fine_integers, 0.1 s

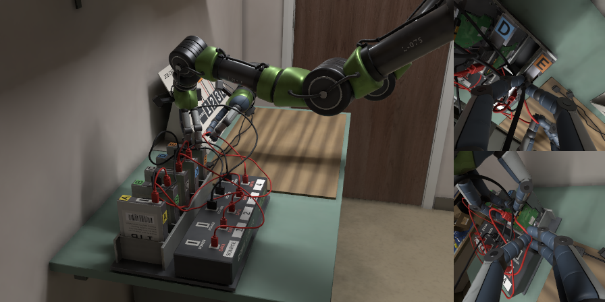R 681 -23 168, 45 69 -57, 54 -72 -44, 0, tips 0 -4 146, 12 4 147, -12 3 147. L 730 41 171, -7 11 -99, 57 -81 -13, 11, tips 0 -1 140, 12 -15 143, -12 -42 146. Base. Camera 318 1143 690, 24 -87 -43, -96 -26 -2
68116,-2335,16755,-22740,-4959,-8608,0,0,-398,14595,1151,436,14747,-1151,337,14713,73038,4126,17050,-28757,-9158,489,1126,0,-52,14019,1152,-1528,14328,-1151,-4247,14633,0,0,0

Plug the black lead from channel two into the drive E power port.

68142,-2317,16741,-22738,-4956,-8596,0,0,915,13975,1151,-762,14212,-1151,-734,14250,72553,4235,16156,-28756,-9171,718,0,0,-770,13688,1151,-38,13792,-1152,-4272,14658,-5,-22,1
